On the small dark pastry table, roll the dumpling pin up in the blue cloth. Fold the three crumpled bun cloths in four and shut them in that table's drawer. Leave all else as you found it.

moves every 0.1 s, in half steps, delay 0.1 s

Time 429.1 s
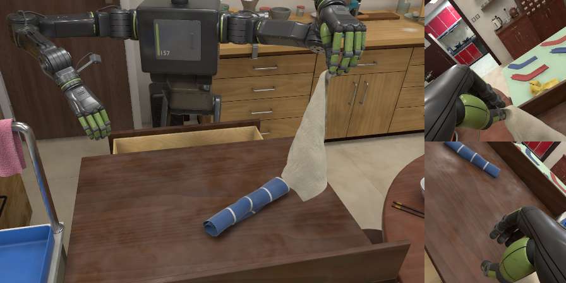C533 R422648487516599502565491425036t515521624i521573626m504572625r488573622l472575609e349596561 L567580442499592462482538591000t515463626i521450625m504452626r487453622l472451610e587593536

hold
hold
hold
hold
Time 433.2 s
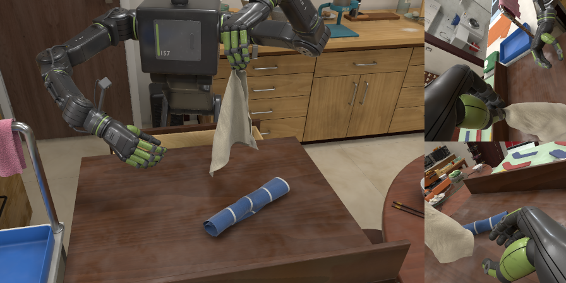C533 R467642456581550531536500407030t515524624i521569625m504569625r488570622l472572609e381615529 L516585461502596471584514552000t514463626i521450626m504452626r487453622l472451610e575591526

hold
hold
hold
R496498502
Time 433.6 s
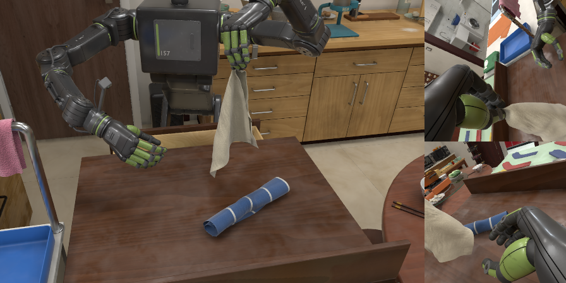C533 R467642456581550531536500407030t515524624i521569625m504569625r488570622l472572609e381615529 L516585460502596471584514552000t514463626i521450626m504452626r487453622l472451610e575591526

hold
hold
hold
hold
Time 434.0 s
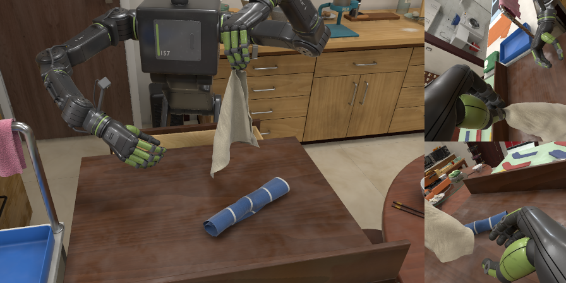C533 R466642456581550531536500407030t515524624i521569625m504569625r488570622l472572609e381615529 L516585460502596471584514552000t514463626i521450626m504452626r487453622l472451610e575591526

hold
hold
hold
R500496502
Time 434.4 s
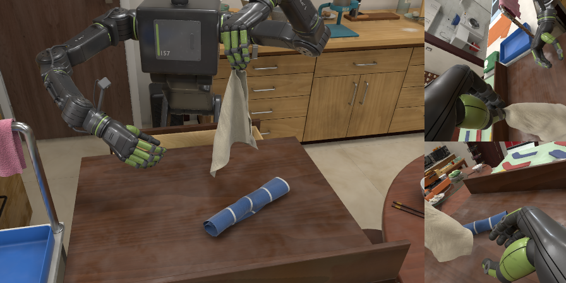C533 R466642456581550531536500407030t515524624i521569625m504569625r488570622l472572609e381615529 L516585460502596471584514552000t514463626i521450626m504452626r487453622l472451610e575591526

hold
hold
hold
hold
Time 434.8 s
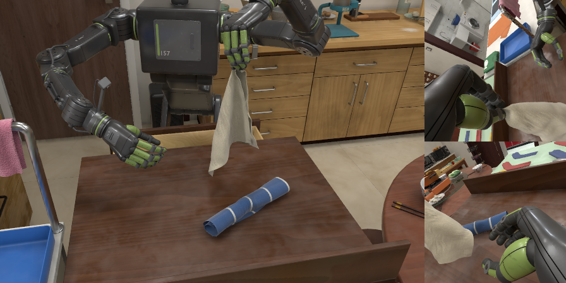C533 R466641456581550531536500407030t515524624i521569625m504569625r488570622l472572609e381615529 L516585460502596471584514552000t514463626i521450626m504452626r487453622l472451610e575591526

hold
hold
hold
hold
